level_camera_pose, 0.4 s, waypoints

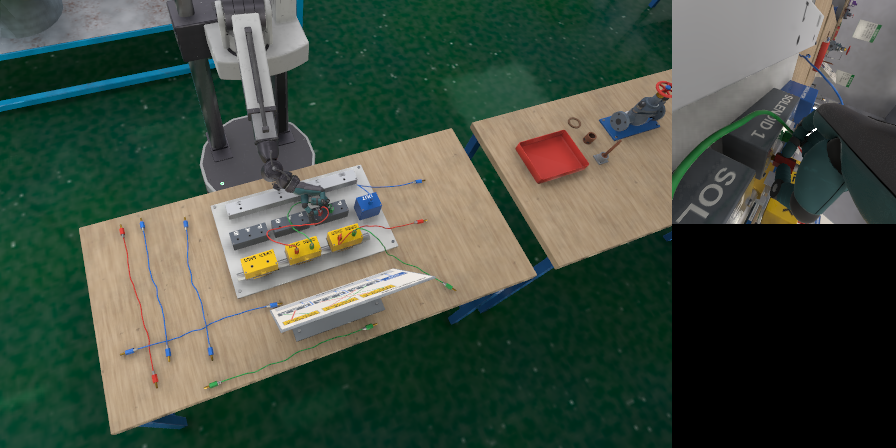R 73 1403 713, 40 44 -80, 88 5 47, 0, tips 15 36 106, 19 57 104, 7 32 70, -8 29 64, -17 31 57. Base. Camera 2276, 8 90 43, 100 -9 0
R518851428540544420588505547000t500500500i500500500m500500500r500500500l500500500 B500500500

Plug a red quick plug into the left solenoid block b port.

R518851428540544420588506547000t505520485i504481486r499500499l501500500
